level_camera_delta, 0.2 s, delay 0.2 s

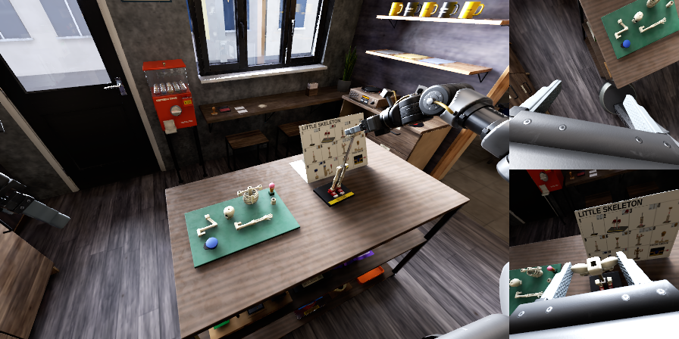R 393 370 700, -35 65 67, 89 0 46, 77. L -394 287 229, 7 96 25, 97 0 -26, 110. Base. Camera 729, 0 63 78, 100 0 0

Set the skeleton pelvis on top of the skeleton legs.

R500506499500500500490 L500500500 B500500500
